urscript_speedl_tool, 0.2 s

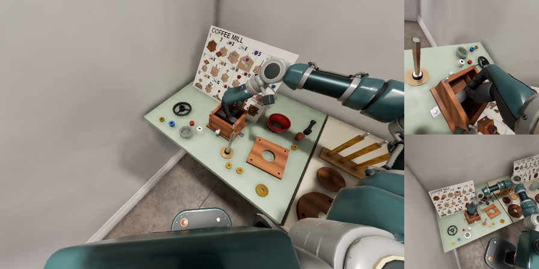R 114 430 383, 0 100 0, -99 0 17, 0, tips 15 41 124, 24 46 124, 6 48 122, -10 42 58, -22 41 52. Base. Camera 519, 0 84 55, 100 0 0

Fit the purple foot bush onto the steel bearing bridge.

speedl(in_tool([-0.011, 0.003, -0.060, 0.00, 0.02, 0.00]), a=5)
rq_move(255)
set_thumb([0.000, 0.000, 0.000])
set_index([0.000, 0.000, 0.000])
set_middle([0.000, -0.005, -0.001])
set_ring([-0.001, 0.004, -0.006])
set_little([0.000, 0.000, 0.000])
set_base([0.000, 0.000, 0.00])
